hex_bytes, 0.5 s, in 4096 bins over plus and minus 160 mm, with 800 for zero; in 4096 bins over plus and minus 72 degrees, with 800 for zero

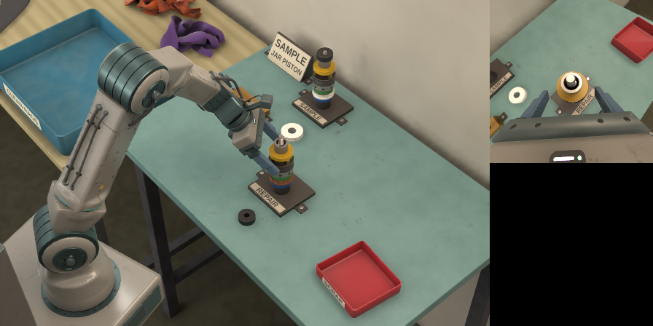R 17 1329 1272, 58 81 -5, -10 1 -99, 90. Camera 1455, -3 73 68, 100 4 0

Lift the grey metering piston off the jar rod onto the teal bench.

83C81786C8008008002E6
